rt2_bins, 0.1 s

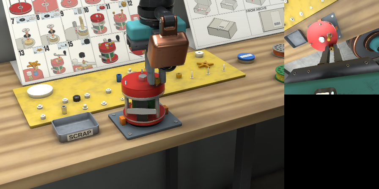R 545 298 121, 0 0 -100, -49 -87 0, 14. Base. Camera -62 898 515, 66 -60 -45, -69 -73 -3

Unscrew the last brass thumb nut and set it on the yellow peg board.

0 127 128 129 128 128 145 235 128 128 128
